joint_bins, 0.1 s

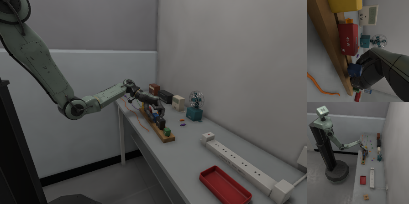R joints -42 15 89 -57 -83 6, 599 185 896, 19 -76 -62, 97 24 0, 29, tips 20 32 149, 31 80 150, 8 81 150, -13 48 80. Torso joints 681. Base. Camera 458 -574 1287, 15 92 -36, 99 -15 3

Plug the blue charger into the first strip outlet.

128 128 128 128 128 128 23 128 128 128 128 127 128 128 127 128 128 128 128 128 128 128 128
